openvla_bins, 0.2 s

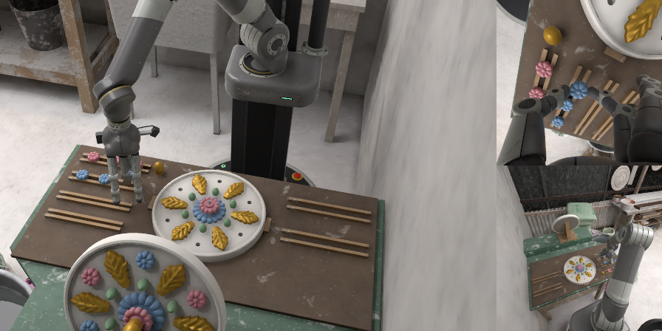R -348 17 1533, -5 71 70, 18 70 -69, 29, tips 0 -28 176, 30 106 171, 0 24 178, -30 107 170. Camera 1959, 4 -71 -70

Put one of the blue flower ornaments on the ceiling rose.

154 122 116 128 126 126 24 128 128 128 128 124 130 128 128 128 128 124 130
